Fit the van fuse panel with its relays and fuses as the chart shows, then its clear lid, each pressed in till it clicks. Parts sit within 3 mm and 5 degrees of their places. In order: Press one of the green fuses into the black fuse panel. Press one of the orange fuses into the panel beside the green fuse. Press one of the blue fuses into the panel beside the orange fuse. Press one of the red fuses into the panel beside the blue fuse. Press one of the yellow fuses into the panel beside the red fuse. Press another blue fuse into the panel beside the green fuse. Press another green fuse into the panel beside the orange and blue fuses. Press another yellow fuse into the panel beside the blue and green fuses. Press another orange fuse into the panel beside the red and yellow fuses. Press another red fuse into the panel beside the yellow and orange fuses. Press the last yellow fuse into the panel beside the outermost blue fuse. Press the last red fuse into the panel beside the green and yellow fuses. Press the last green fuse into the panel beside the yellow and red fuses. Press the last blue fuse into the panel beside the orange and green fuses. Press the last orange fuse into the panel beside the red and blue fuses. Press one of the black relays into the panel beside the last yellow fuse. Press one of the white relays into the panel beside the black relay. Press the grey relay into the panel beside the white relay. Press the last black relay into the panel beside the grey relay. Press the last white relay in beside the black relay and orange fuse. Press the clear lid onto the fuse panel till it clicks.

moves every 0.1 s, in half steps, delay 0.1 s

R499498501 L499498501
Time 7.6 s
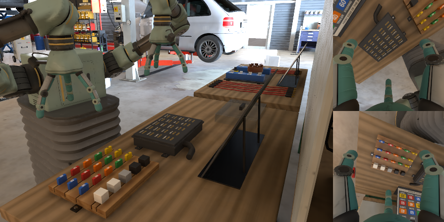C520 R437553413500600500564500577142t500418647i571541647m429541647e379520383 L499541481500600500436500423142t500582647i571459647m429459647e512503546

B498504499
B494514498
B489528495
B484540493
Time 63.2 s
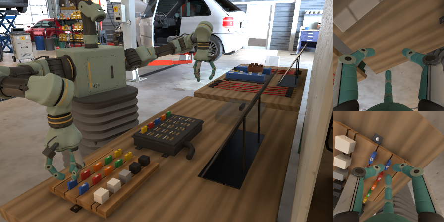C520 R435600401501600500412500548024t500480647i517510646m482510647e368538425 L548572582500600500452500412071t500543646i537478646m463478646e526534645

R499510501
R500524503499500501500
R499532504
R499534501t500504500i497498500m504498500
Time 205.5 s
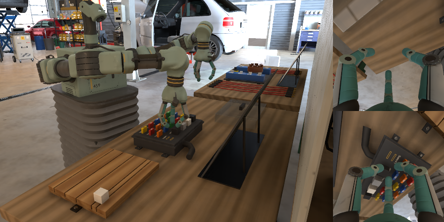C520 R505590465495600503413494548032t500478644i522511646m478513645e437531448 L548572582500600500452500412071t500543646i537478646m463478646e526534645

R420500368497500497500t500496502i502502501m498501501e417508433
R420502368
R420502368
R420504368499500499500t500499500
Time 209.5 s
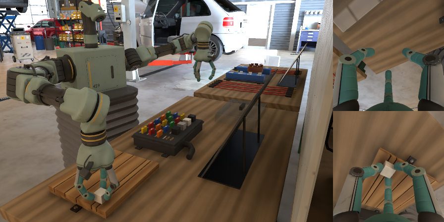C520 R459605388500600500412500548029t500478647i520511647m480511647e400541427 L548572582500600500452500412071t500543646i537478646m463478646e526535645

Rt500532479i460477465m540478467
Rt500530481i462479468m538479470
R496498501t500525485i465482474m534482475
Rt500519490i471485481m528485482
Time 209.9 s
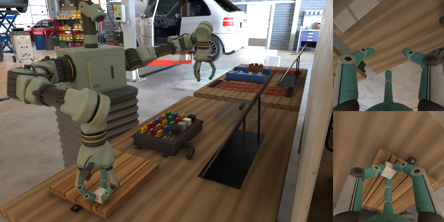C520 R459606388500600500412500548025t500481645i518510646m481510646e401541427 L548572582500600500452500412071t500543646i537478646m463478646e526535645

R496496501
R497486500i471485481
R497470500
R499442504
R503420511
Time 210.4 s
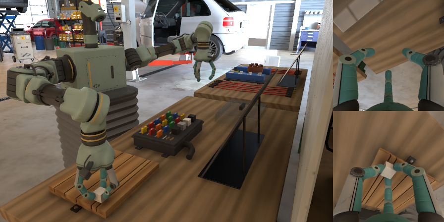C520 R459604388500600500412500548025t500481645i519510646m481510646e400540427 L548572582500600500452500412071t500543646i537478646m463478646e526535645

R517408537501500501500
R534414565
R552436595501500504500
R562460613i470486481m529486482
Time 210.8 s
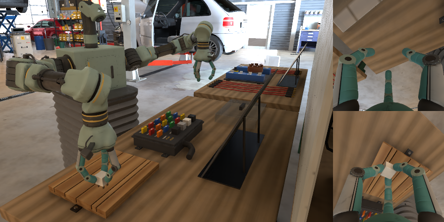C520 R462591393499600501412499548025t500481645i519510646m481510646e402532429 L548572582500600500452500412071t500543646i537478646m463478646e526535645

R567478625
R569488626501500501500
R570492628501500501500
R569494629503500503500
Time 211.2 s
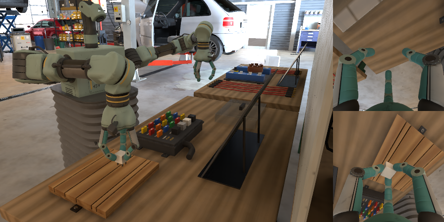C520 R473587411498600501413498548025t500481645i518510646m481510646e407529432 L548572582500600500452500412071t500543646i537478646m463478646e526535645

R570496630
R570496630
R572496629501500501500
R570494628501500501500
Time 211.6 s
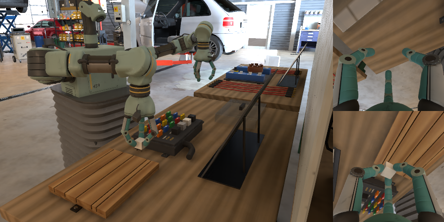C520 R485587431496600501413496548025t500481645i518510646m481510646e418528436 L548572582500600500452500412071t500543646i537478646m463478646e526535645

R569494629e586508550
R567496628503500503500t500519490m529487481
R565500622
R559508611
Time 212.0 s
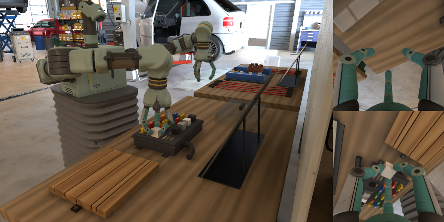C520 R496587450495600502413495548025t500481645i518510646m481510646e430529444 L548572582500600500452500412071t500543646i537478646m463478646e526535645

R548522588
R532536564
R517540537
R507536518
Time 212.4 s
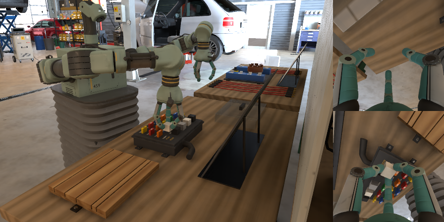C520 R504590464494600503413494548026t500481645i519510646m481510646e438532449 L548572582500600500452500412071t500543646i537478646m463478646e526534645

R501522507i469487480m530487481
hold
hold
hold
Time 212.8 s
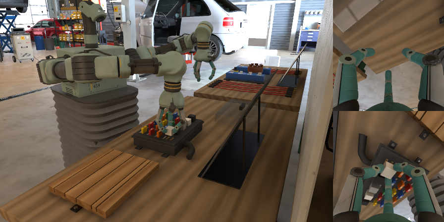C520 R505594465494600503413494548026t500481645i518510646m481511646e439534449 L548572582500600500452500412071t500543646i537478646m463478646e526534645

hold
hold
R496498499
hold
R494498497
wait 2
